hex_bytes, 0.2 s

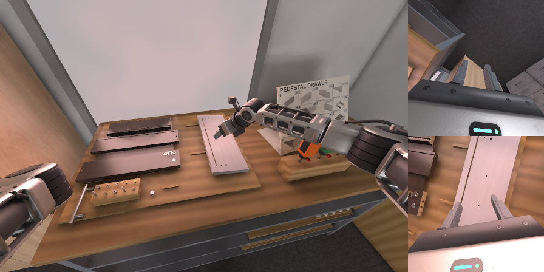R 83 436 516, -34 83 45, 81 0 59, 66. L -551 456 -7, 0 100 0, -76 0 -65, 37. Base. Camera 541, 0 66 75, 100 0 0

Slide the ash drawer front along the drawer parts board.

80480A80A7ED800803665800800800800800800AA5800800800
